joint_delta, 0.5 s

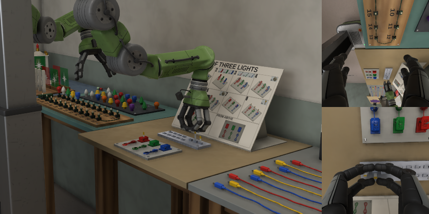R joints 5 2 21 69 135 128 45, 451 -232 49, -17 2 -99, 9 100 0, 0, tips 18 -8 130, 18 6 130, -18 9 132, -18 -9 131. L joints 25 -29 75 59 133 156 -93, 401 260 201, -6 -37 -93, 99 -14 -1, 126, tips 18 74 147, 18 -74 147, -18 -74 147, -18 74 147. Torso joints 843. Base. Camera -715 -1334 489, 66 72 -21, 73 -68 0

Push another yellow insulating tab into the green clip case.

R479395560598465577473501t500501500i500499499m500495497r500504498 L500499501501500500500500 B500500500
